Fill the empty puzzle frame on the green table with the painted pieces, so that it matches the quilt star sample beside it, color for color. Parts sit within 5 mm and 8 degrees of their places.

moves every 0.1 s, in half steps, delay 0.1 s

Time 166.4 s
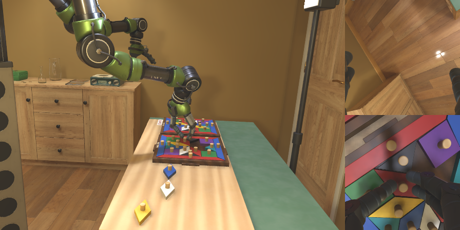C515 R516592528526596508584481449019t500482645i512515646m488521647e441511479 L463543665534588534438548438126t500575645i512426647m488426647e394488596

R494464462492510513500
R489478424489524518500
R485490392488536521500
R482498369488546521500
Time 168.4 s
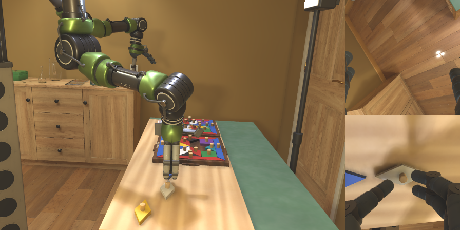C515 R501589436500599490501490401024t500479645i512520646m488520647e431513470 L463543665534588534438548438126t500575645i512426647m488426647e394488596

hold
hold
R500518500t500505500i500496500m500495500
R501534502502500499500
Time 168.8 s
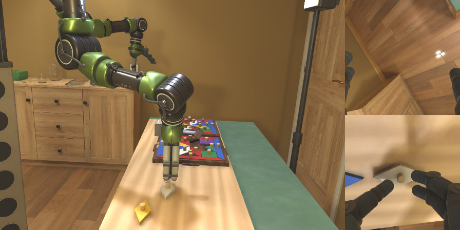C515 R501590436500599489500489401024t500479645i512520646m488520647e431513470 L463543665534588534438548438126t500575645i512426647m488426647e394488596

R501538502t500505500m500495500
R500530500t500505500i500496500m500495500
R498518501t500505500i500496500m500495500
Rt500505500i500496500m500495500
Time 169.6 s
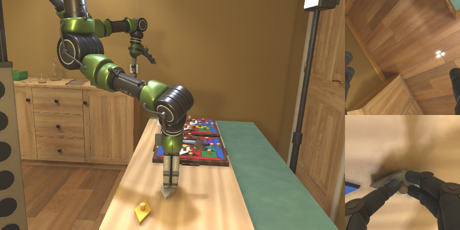C515 R502596436500600490500490401007t500488646i512512646m488513647e433512469 L463543665534588534438548438126t500575645i512426647m488426647e394488596

Ri500494500
hold
R497498499t500504499i500499499m500498499
Rt500507498i500498498m500495499
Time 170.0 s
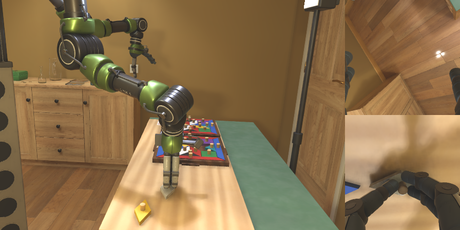C515 R502597436500600490500490400006t500486646i512506647m488513647e433512469 L463543665534588534438548438126t500575645i512426647m488426647e394488596

hold
Rt500504498
Rm500494498
Rt500503499
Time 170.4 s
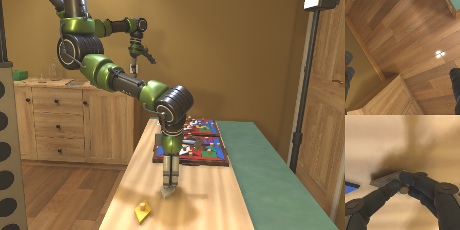C515 R502596436500600490500490400002t500489645i512504645m488513647e433512469 L463543665534588534438548438126t500575645i512426647m488426647e394488596

hold
hold
hold
R497488499
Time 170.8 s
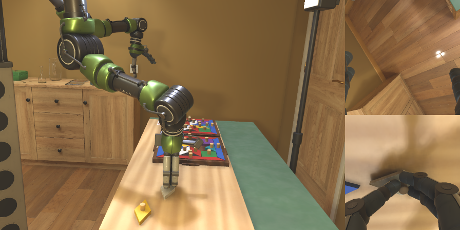C515 R502596436500600490500490400002t500489645i512504645m488513647e433512469 L463543665534588534438548438126t500575645i512426647m488426647e394488596

R497474499
R498462501
R499454503
R503450518
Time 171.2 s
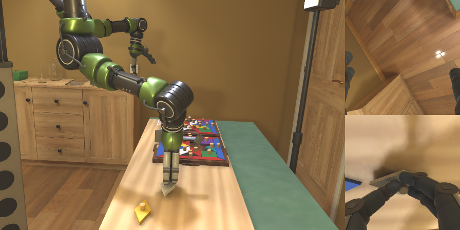C515 R502593436500599490500490401002t500489645i512504645m488513647e432512469 L463543665534588534438548438126t500575645i512426647m488426647e394488596

R510452539500504500500
R521468575500506500500
R529484606500510500500
R533496626500510500500
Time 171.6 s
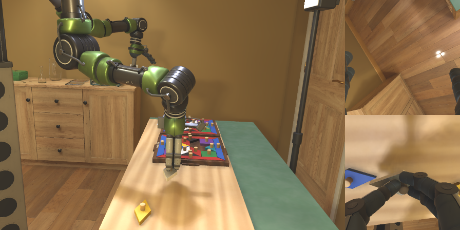C515 R504585443500599490499490401002t500489645i512504645m488513647e429513472 L463543665534588534438548438126t500575645i512426647m488426647e394488596

R535498632500512500500
R535500634499512498500
R536500635501512497500
R536500635502512499500
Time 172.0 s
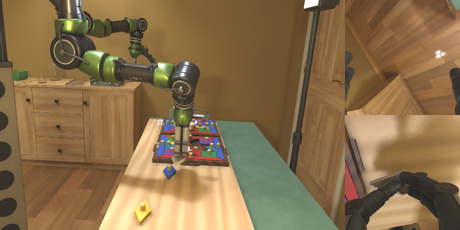C515 R511585465499599489492489401002t500489645i512504645m488513647e427513473 L463543665534588534438548438126t500575645i512426647m488426647e394488596

R536498635502512499500
R537498633502512499500
R537500633501512497500
R537500633501512497500
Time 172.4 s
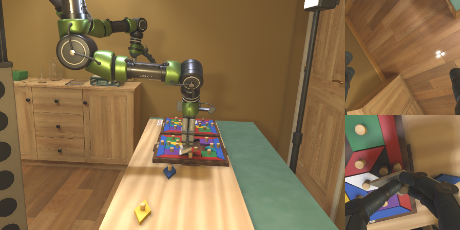C515 R517585490498599489485488402002t500489645i512504645m488513647e431513473 L463543665534588534438548438126t500575645i512426647m488426647e394488596

R537500633502512499500
R534502621502510499500
R529508606502510499500
R521514579
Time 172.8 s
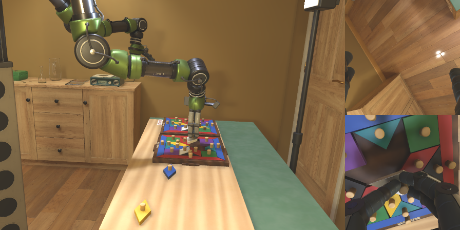C515 R524585513497599489478488403002t500489645i512504645m488513647e441512477 L463543665534588534438548438126t500575645i512426647m488426647e394488596

R512520553
R506522527502502499500
R501520510
R498514501m500493497
